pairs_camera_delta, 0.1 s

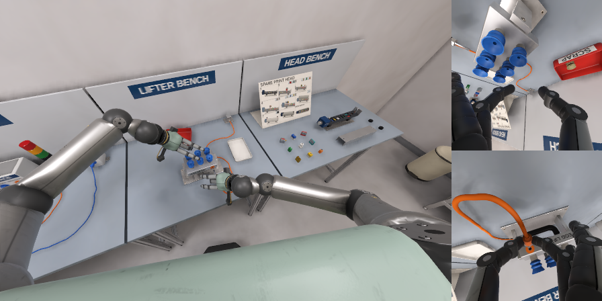R -38 134 728, -41 5 91, -91 11 -41, 9, tips 0 -13 144, 23 77 145, 0 15 145, -23 77 145. L -195 -28 719, 31 15 94, -83 -44 34, 39, tips 0 29 145, 23 -103 129, 0 -28 147, -23 -103 129. Base. Camera 756, 0 -61 -79

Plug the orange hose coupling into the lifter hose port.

R: position x=-1 y=+0 z=+1 rotation rx=+0.0 ry=+0.1 rz=+0.0 grip=-9 thumb thumb_x=+0 thumb_y=+15 thumb_z=-7 index index_x=+0 index_y=+0 index_z=+0 middle middle_x=+0 middle_y=-25 middle_z=-12 ring ring_x=+0 ring_y=+0 ring_z=+0 | L: position x=-55 y=-11 z=+6 rotation rx=+1.5 ry=-1.9 rz=-4.2 grip=+3 thumb thumb_x=+0 thumb_y=+1 thumb_z=+0 index index_x=+0 index_y=+0 index_z=+0 middle middle_x=+0 middle_y=-1 middle_z=+0 ring ring_x=+0 ring_y=+0 ring_z=+0 | base forward=+0 left=+0 turn_left=+0.0
